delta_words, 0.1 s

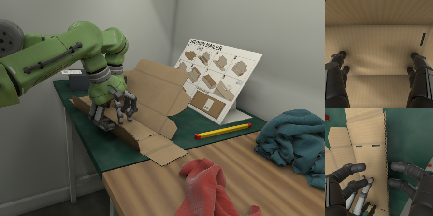R -101 311 632, 30 92 26, -70 39 -59, 45, tips 18 -31 130, 18 30 130, -18 26 130, -18 -31 130. L -147 357 793, 0 100 1, -67 0 74, 126, tips 18 75 146, 18 -76 146, -18 -75 146, -18 75 146. Base. Camera 371, 4 38 93, 100 -9 0

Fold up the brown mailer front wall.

R right 4 up 17 near 15 tipnear 1 cw 8 tipleft 5 open 1t500500500i500501500m500504500r500500500 L left 4 down 12 near 1 tipnear 1 cw 1 close 6t497495502i500507502m500505501r500498501 B500500500
